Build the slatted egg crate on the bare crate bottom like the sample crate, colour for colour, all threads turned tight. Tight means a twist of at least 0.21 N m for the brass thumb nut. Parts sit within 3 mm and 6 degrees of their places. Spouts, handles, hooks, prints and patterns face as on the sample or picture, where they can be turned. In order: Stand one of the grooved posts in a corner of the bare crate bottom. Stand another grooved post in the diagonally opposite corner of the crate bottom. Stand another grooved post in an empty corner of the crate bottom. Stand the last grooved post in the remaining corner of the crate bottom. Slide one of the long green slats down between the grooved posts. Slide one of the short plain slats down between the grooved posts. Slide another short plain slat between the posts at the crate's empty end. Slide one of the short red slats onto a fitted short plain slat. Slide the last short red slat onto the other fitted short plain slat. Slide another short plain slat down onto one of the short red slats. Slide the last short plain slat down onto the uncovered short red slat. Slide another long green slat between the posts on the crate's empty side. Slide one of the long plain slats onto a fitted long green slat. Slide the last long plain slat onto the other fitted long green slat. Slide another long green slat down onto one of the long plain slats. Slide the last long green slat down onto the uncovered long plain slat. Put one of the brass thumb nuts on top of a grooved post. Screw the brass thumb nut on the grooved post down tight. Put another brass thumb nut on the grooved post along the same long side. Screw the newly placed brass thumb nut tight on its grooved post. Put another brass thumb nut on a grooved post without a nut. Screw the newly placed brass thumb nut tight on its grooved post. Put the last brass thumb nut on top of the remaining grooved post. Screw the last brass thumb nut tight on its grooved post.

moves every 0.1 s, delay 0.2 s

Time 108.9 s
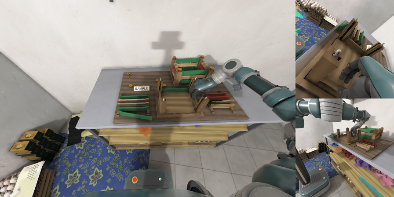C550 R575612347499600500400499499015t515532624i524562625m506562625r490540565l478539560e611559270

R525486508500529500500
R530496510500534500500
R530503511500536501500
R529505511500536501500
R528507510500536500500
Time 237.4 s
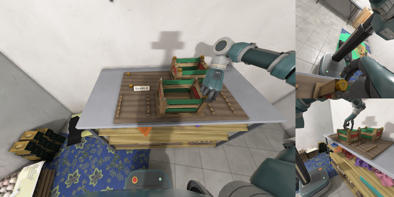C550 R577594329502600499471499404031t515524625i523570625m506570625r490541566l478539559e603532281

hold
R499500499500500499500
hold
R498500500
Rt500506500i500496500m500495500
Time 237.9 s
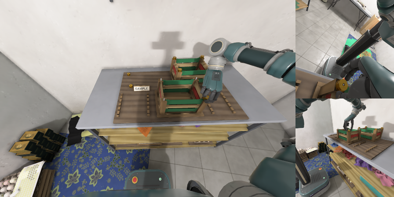C550 R577594329502600499478500402031t515524625i523570625m506570625r490541566l478539559e602532281

hold
R498501499t500506500i500496500m500494500
Rt500505500i500496500m500495500
R498500500500503500500t500500499i500496500m500500499
R498500500500509500500i500496500m500500499
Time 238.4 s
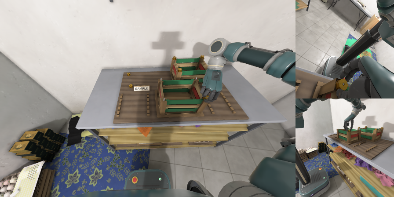C550 R577594329502600499478500402021t515529625i523565625m507565626r490541566l478539559e602532281

R498501499500516500500t501509497i500498499m499494498
R498501499500523500500t501517496i499494498m499490497r500500497l501500498
R498500499500529500500t502519495i499493498m499490497
R498500499500536500500i499493498l501501497e516507477
R498500499501542500500r500500497
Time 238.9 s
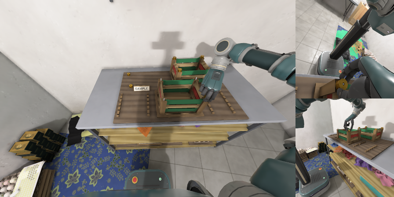C550 R576594329502600499446500416018t515531624i524564625m506564626r490541564l479539558e605534277

R498500499501547500500m500490496l500500498
R498500499501550501500t501518494i498492497r499500497l500500498e523515456
R497500499500551501500
R497500499500551500500r500500497l500501498
R497500500500551500500t501520494m500490496l500501498
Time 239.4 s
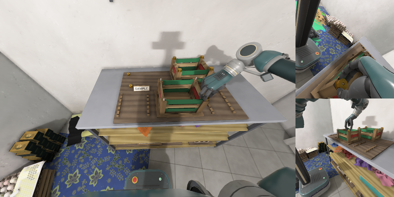C550 R576595330501600499401501487018t515531624i524563625m506564626r490541560l479540554e615539259

R498499500501551500500t502521493m500489496r500501497l500501498
R498499500501551500500t502524492i498491497m500488495l500501498
R498499500500549501500
R498499500500547501500r500501499
R498499500500546500500e500515479
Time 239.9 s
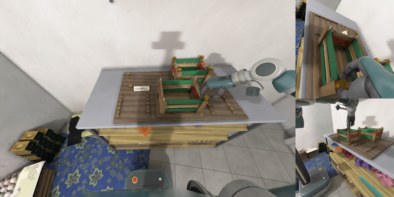C550 R576594330501600501430500572018t514531624i524563625m506564626r490541557l478542551e620549238

R498499500500546500500
R498500500499546500500
R498500499499546500500
R498500499499548500500
R498500499499550499500e496482526
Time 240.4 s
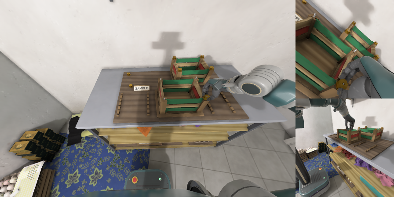C550 R576593330501600502508498600018t514531624i524564625m506565626r490542556l478542551e620549239

R498500499499551499500t503522492m500486494r499501499
R497500499499551500500e488474537
R497500499499552501500
R498500499499551501500
R498500499499549500500
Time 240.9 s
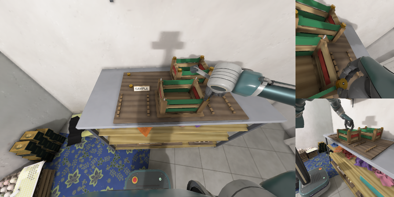C550 R576593330502600501585498553018t515532624i524564625m507565626r489543556l478542551e613534264

R498500498499544500500
R498501499500537501500e494500510
R498500498500529501500
R498500498500522500500
R498501499500514500500e504501495
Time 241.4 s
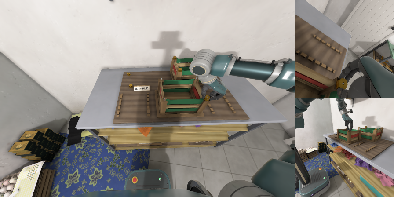C550 R576594330501600500598499481018t515532624i524564625m507565626r489543556l478542551e604530279

hold
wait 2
R499500499t501512497i499495499m499493497
Rt500501500i500500501m500499500
R499500499501492500500t500499500i500501500m500501500
R498499499501482500500t500499500i500502500m501502500
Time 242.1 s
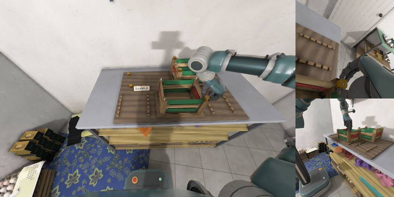C550 R576594330501600499595498469019t515531625i524564625m506565626r489543556l478542551e602529280

R498499499500472500500t500499500i500503500m500503500
R498500499500463499500t500498500i500503500m500503500
R498500499500454499500t499495499i500504500m500504500r500499504l501498502e528513456
R498499499501449499500t499495499i500502500l501498503
R498499499501447500500t499497499m500501499r500498507l501498506
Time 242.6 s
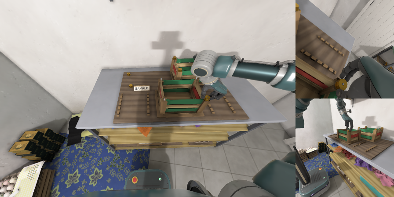C550 R576593330502600500599498517026t516527625i524568625m507568626r489543556l478542551e609530271

R499500499501447500500t500499500
R499500500501448500500r500500504
R499499501501449500500r500500502l500500502
R498499501502451500500r500500502l500500502
R498499501502454501500
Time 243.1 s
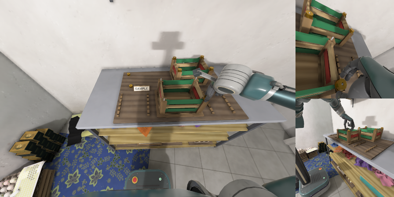C550 R576594330502600501542499591031t515524624i524570625m507570625r490541563l479539557e620545245

R499500501501455501500r500500502
R498500501500455501500r500499501
R498500500500456500500
R498500500501456500500
R497500499500455500500
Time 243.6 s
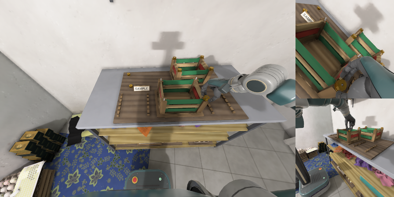C550 R576594330501600501458499591031t515524624i524570625m507570625r490540566l478539559e621551236

R497500499500452500500
R497500499500448500500
R498500499500446500500e491480539
R498501499500446500500
R498500499500446500500
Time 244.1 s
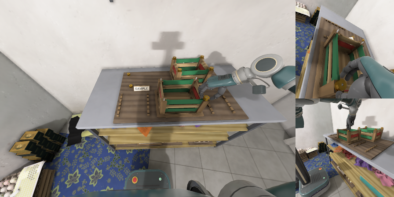C550 R576594330500600500403500525031t515524624i524570625m507570625r490540566l478539559e618543252

R498501498499446499500e481488544
R498501499500448499500
R498501499500450499500e481493533
R499501498500455499500
R499501499500461499500e487495518
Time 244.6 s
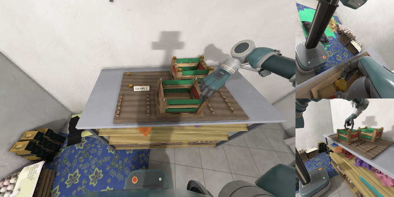C550 R576594330500600499425500433031t515524624i524570625m507570625r490540566l478539559e608534274

R498501499500470499500
R498500499500478499500
R498501498500487500500
Re502501498
R499501499501499499500
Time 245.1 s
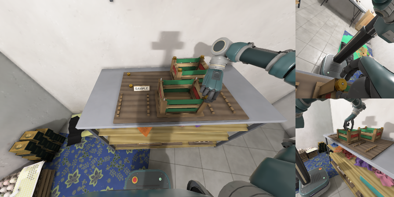C550 R577594329501600499475499403031t515524624i524570625m507570625r490540566l478539559e602532281

hold
hold
Rt500501500i500498500m500499500
Rt500505500i500495500m500495500
Ri500495500
R498500500500501500500t500504500i500494500m500495500
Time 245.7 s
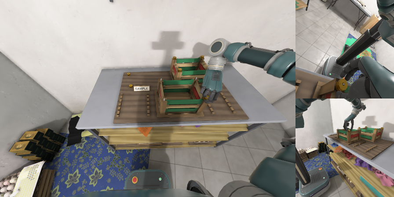C550 R577594329502600499477500403030t515524624i524569625m507570625r490540566l478539559e602531281

R499500500500507500500t500504500i500495500m500495500
R499500499500513500500t500504500i500499500m499500500
R499500499500521500500t500499500i499497500m500499500
R498501500500528500500t501508498i499494498m500495498r500500499
R498500499500535501500t502516495i498490497m500491496r500500497l501500497e516508478
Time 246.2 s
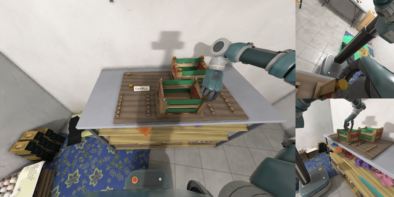C550 R577594329502600499464500407021t515529625i524564626m506566626r490540566l478539559e604532279

R498500499501540501500t502517495i498489496m499491496
R498500499501545500500t502518494i498489496m499490496r500500497
R498500500500549500500t502514496i498491497m500492497r500500497l501501498
R498499500500551500500l501501498
R498499500500551500500r500500497l500500498
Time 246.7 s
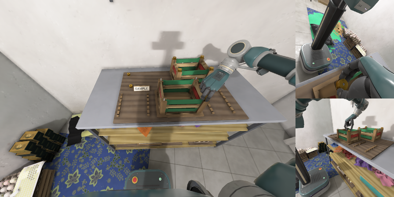C550 R577595329501600499411501455018t515530624i524562625m506565625r490540563l479539556e613537265

R498499500501551500500r500501497l500500498
R498499499501551500500l500500498
R498499499500551501500r500501497l500501498
R498499500500550501500r500501498l500501498
R498499500500548500500
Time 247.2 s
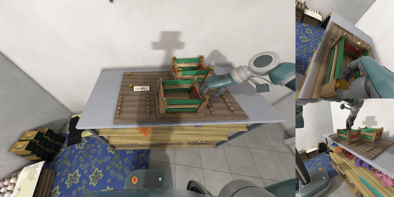C550 R576595330501600500411501546019t515530624i524563625m507564625r490541559l479540553e620547242

R498499500500546500500t502517494i498490497m499491496r500501499l500501499
R499499500500546500500t502519494i498489497m499490496r500501499
R499499500500546500500t502522492i498488496
R499499499500546500500m500489496r500502499
R499499499500547500500
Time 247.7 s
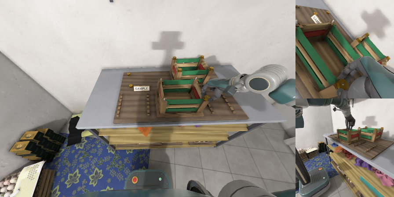C550 R576594330501600501478499598018t516530624i524563626m506564625r490542556l478542551e621550236

R499500499499549500500m500489495
R498500499499550500500e493482532
R498500499499551500500
R498500499499552500500e486478538
R498500499499552500500t501517495i497490497m499491496
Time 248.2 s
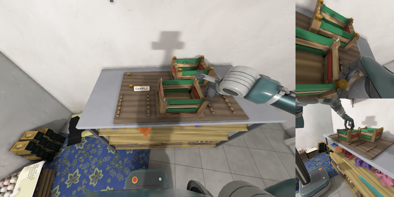C550 R576595330502600501562498578018t516530624i525562626m507564625r490543556l478542551e617540256

R498500498499549500500t500514496i498492497m499492497e485487528
R498500498499545501500
R498500498500539501500t500515495i498491497m500492497
R498500498500532500500
R498500498500524500500t501518494i498490497m500491496e500502501
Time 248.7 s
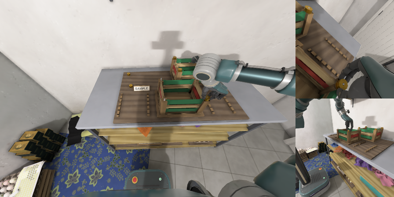C551 R576594330502600500600498501018t515530624i524562625m506564625r490543556l478542551e606531276

R498500498500517501500t501520494i498489497m500490496
R498500499500509501500t501521492i498488496e506501492
R499500499t501521493
hold
Rm499489495
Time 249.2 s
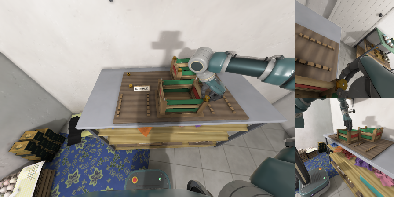C551 R576594330502600499595498468018t515530624i525562625m506564625r490543556l478542551e602530280

Rt501514496i498493498m500493497
R498500499t500503499i500498499m500498499
Rt500499500i500501500m500501500
Rt500499500i500501500m500502500
Rt500498500i500502500m500503500
Rt500498500i500502500m500503500
Rt500496500i499506500m500504500r500499502l500499501
Rr500496504l500500503
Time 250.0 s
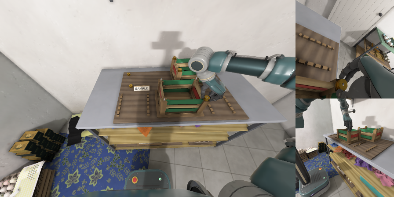C550 R577594330501600499595499468023t515527624i525564626m506567625r490543556l478542551e603530280

Rt500498500r500499505l500499503
Rr500499503l501498506
R498500499500497500500r499501505
R497500499500490500500l500500503
R497499499500482500500l500500502
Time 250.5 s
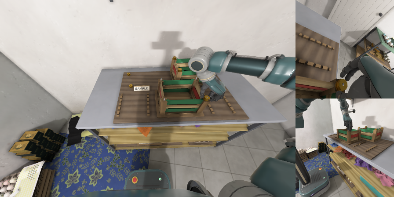C550 R577594330501600499595499469031t515524624i524570626m506570625r490541561l478540556e603530280

R498499499501473500500r500500502
R498499499501464499500e523508466
R498499499500456499500l501500501
R498500499500452499500r500499501
R499500499501450500500
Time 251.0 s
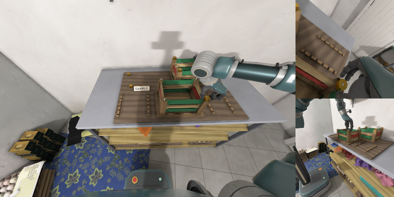C550 R576594330502600500599498517031t515524624i524570626m506570625r490541565l478539559e609531271

R499500499501450500500
R499500500501449500500
R499500500501450500500
R499499500501452500500
R498499501501453500500
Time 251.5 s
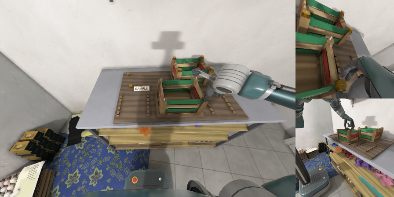C550 R576594330502600501545499589031t515524624i524570626m506570625r490540566l479539560e619545246

R498500501501454501500e501524466
R498500500500456501500
R498500500500456501500
R498500500500455501500
R498501500500454501500
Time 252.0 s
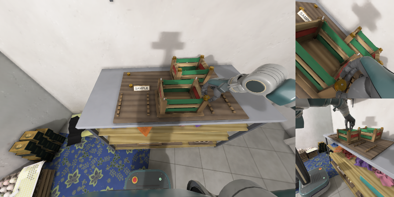C550 R576593330501600501462500593031t515524624i524570626m506570625r490540566l479539560e621551236

R498500499500452500500
R498500499500450499500e495483529
R497500499500448500500
R497500499500448500500
R497501498500449500500e486485542
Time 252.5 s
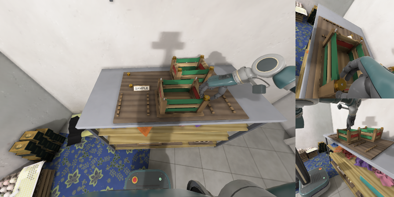C550 R576594330501600500404501530031t515524624i524570626m506570625r490540566l479539560e618543250

R498501498500449500500
R499500499500449500500
R499501499500450499500e481493536
R498501499500453499500
R498501499500457499500e484494524
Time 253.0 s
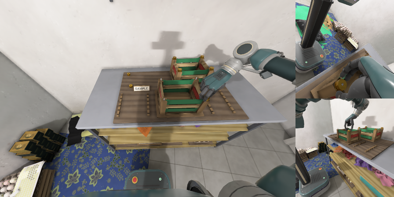C550 R576594330500600499420499439031t515524624i524570626m506570625r490540566l479539560e609535272

R498502499500463499500
R498501499501470499500e493497509
R498501499501478500500
R499500499500485500500
hold
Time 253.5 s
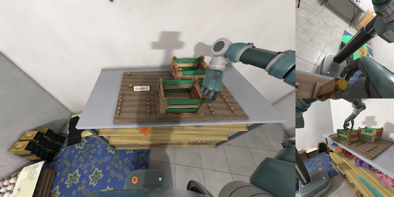C550 R577594329501600499477500403031t515524624i524570626m506570625r490540566l479539560e602531282

hold
Rt500502500i500497500m500498500
R498501498501500499500t500504500i500494500m500495500
Rt500504500i500494500
R499500499500501500500t500504500i500494500m500495500
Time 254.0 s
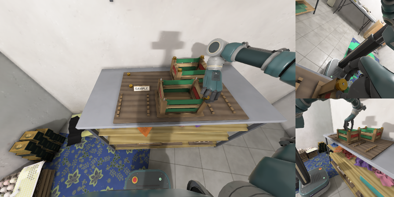C550 R577595329502600499487500401027t515525624i524567626m506568625r490540566l479539560e602531282

R499500500500507500500t500504500i500496500m500495500
R498500499500514500500t500504500m500499500
R498500499500522500500t500504499i499496499m500497499
R498501500500529500500t502512496i498493497m500493496r500500498l500500498e512507485
R499501499500537500500t503520493i498489496m499489495r500500497
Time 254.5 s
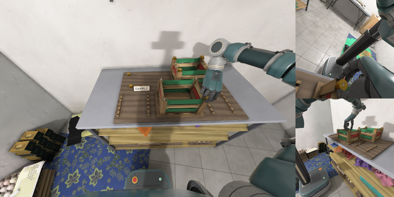C550 R577594329502600499468500405020t515528625i525563626m506565626r490540566l479539560e603533280

R498500499501543500500t503518494m499491496l501500497
R498500499501548501500t503518494m499490496r500500497e522511466
R498500499500551501500t502518494i498489496m500490496r500500497l501501498
R498499499500552500500t502519494l500500498
R498499499501553500500i497489496r500500497l500500498
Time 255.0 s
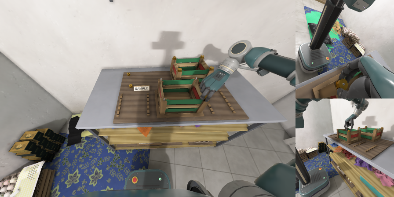C550 R576595329501600499409500459018t515530624i525562625m506564625r490540562l479540556e612536266

R498499499501553500500t503520493l500500498
R498499500500553500500r500501497l500501498
R498499500500551501500
R498499500501549501500r500501498l500501498
R498499500500547500500
